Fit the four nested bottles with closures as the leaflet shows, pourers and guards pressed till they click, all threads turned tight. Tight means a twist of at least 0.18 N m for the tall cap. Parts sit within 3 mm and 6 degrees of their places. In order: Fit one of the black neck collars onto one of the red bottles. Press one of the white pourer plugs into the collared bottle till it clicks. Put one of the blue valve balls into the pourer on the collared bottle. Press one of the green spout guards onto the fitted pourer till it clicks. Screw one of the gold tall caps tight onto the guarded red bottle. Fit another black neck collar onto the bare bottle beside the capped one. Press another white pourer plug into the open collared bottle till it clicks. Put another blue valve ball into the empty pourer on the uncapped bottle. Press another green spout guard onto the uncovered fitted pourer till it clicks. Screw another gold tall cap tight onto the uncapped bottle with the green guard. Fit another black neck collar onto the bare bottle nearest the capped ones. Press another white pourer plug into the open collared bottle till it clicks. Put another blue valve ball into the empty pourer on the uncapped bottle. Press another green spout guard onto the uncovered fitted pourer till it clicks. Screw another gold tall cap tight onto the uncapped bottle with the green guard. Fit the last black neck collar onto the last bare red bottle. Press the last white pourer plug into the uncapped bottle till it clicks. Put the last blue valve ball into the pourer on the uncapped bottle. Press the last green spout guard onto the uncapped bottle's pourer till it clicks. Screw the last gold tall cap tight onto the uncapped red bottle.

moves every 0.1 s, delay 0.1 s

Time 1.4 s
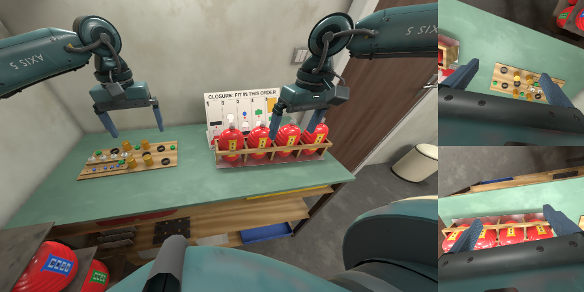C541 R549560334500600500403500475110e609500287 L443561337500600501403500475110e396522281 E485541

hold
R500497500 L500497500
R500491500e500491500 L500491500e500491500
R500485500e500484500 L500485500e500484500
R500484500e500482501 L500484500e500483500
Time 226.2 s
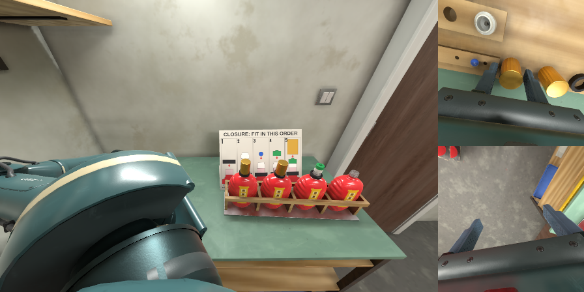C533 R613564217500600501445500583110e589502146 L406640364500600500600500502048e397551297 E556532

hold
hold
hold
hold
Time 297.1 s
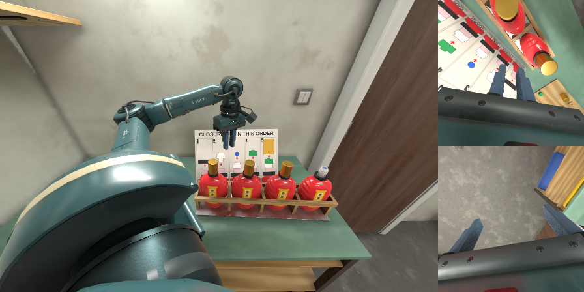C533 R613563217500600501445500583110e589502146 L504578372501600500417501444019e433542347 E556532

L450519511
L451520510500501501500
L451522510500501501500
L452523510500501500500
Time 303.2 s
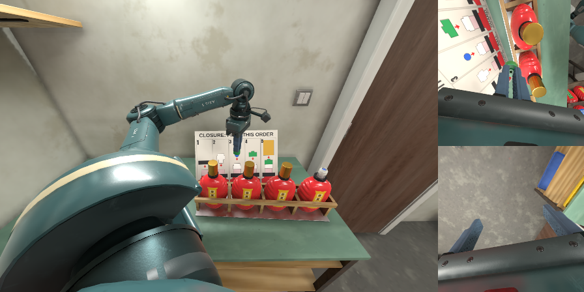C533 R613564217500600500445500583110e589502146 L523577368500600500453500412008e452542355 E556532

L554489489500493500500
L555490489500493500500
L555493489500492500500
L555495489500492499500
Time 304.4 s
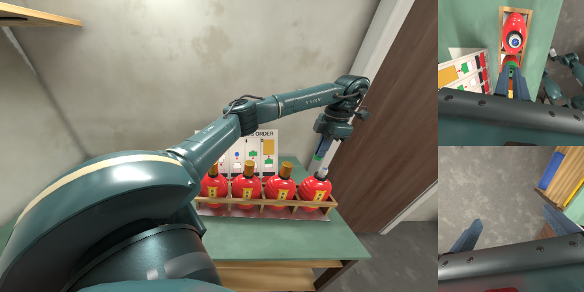C533 R613564217500600500445500583110e589501146 L591575354500600500484500401008e519536341 E556532

L519511498500498499500
L506510500500499500500
L500507501
hold
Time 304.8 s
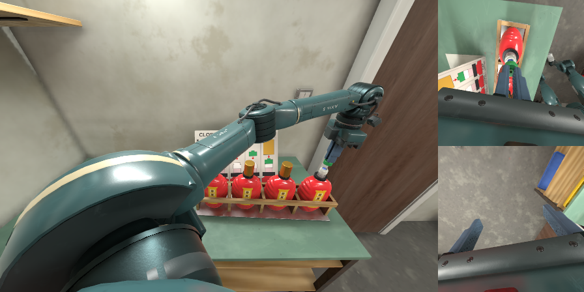C533 R613564217500600500445500583110e589501146 L596579353500600500487500401008e524537337 E556532

hold
hold
L500505501
L500509501
L500510500
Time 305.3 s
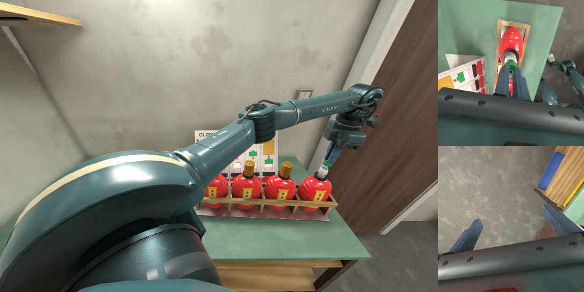C533 R613564217500600501445500583110e589501146 L596580353500600500486500401008e524538338 E556532

L500507500
L500504500
L500502500
hold
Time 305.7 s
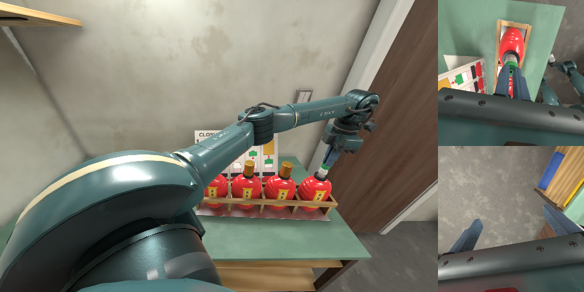C533 R613564217500600501445500583110e589501146 L596583353500600500486500401008e524539338 E556532

hold
hold
L500501500
L500502500
L500503500
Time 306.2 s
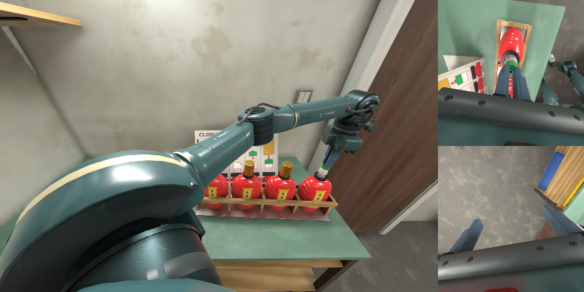C533 R613564217500600501445500583110e589501146 L596583353500600500486500401008e524540338 E556532

L500504500
L500505500
L500504500
L500502500
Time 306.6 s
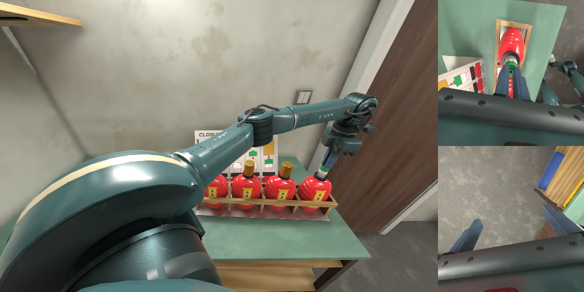C533 R613564217500600501445500583110e589501146 L596585353500600500486500401008e523541338 E556532

hold
hold
L500503500
L500506500
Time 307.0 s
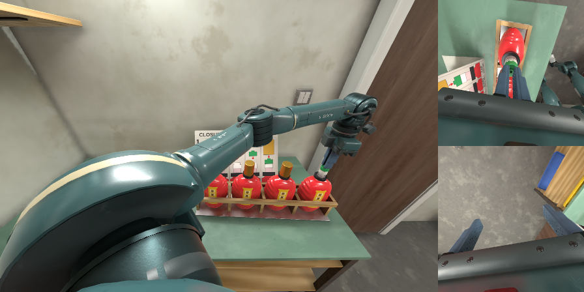C533 R614564217500600501445500583110e589501146 L596585353500600500486500401008e523541338 E556532

L500509500
L500512500
L500514500
L500517500
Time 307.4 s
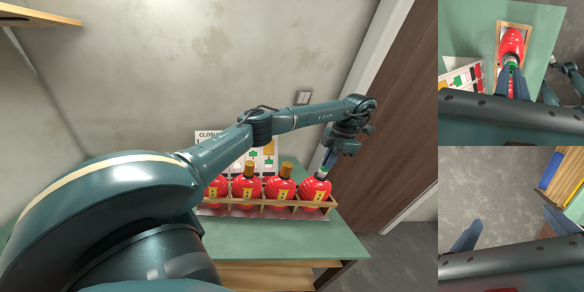C533 R614564217501600501445500583110e589502146 L597585354501600501486501401008e524541339 E556532

L500519500
L500520501
L500521500
L500522500
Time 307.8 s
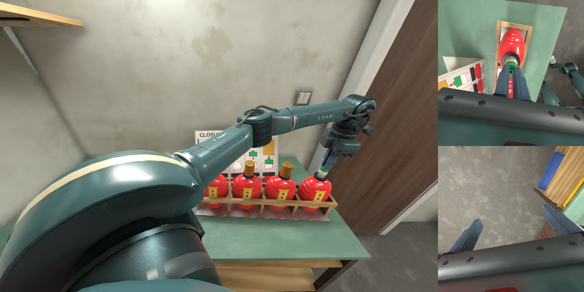C533 R614564218501600501445500583110e590502147 L597586354502600501487501401008e524541339 E556532

hold
hold
L500513500
L500505500499500501511
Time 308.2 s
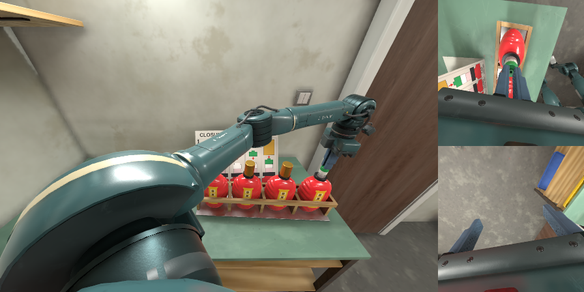C533 R614564217501600501445500583110e589502147 L597586354501600501487501401008e524541339 E556532

L500504500499500501500
L500503500
hold
L500502500
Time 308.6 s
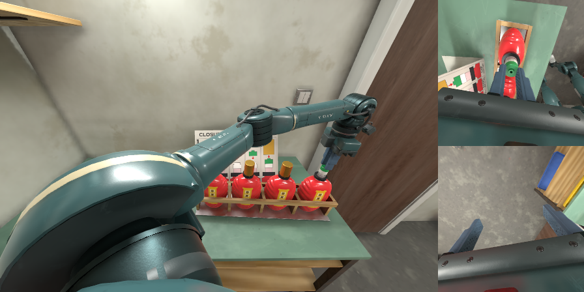C533 R614564217500600501445500583110e589501146 L597585353500600500487500401019e523541339 E556532

L500496500
L497488500500500500529
L483478500
L465474502500498500500
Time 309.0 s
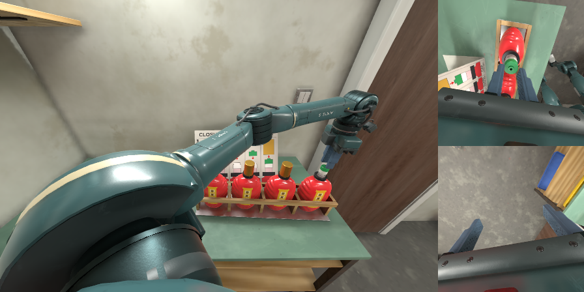C533 R613564217500600501445500583110e588501146 L594581353500600501486501401033e520539341 E556532

L452475504500497500500
L447479503499496500500
L445483503499495500500e446492524
L443487503500495501500e445490519
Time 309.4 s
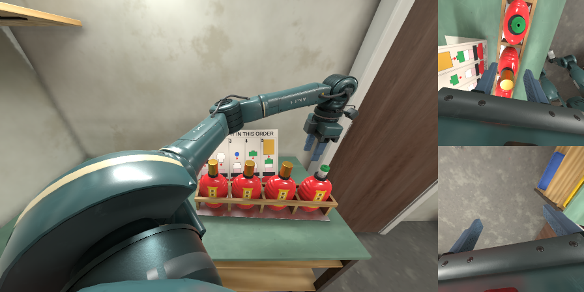C533 R613564217500600501445500583110e589501146 L573572355501600501492501400048e500537352 E556532

L442491503500496501500
L441494503499496501500
L441496503499495500500
L441499503499495501500
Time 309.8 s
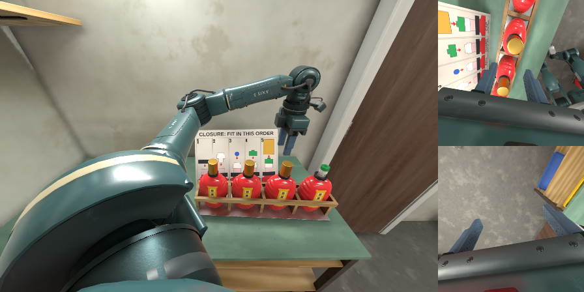C533 R613563217500600501445500583110e589501146 L549568356501600501498501400048e476536357 E556532

L441502503499496501500
L442504503500496501500
L442506503500496501500
L442507503499495501500
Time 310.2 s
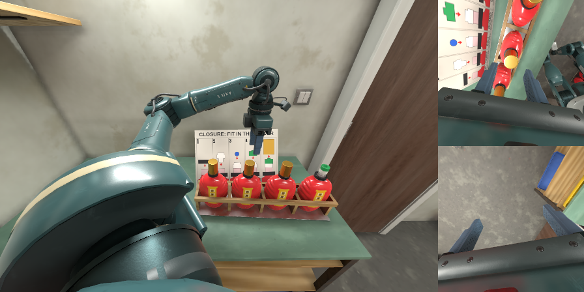C533 R613563217500600501445500583110e589501146 L524570357501600501504501400048e453539355 E556532

L442509503499495500500
L443511503500496500500
L444513503500496501500
L444515503500496501500
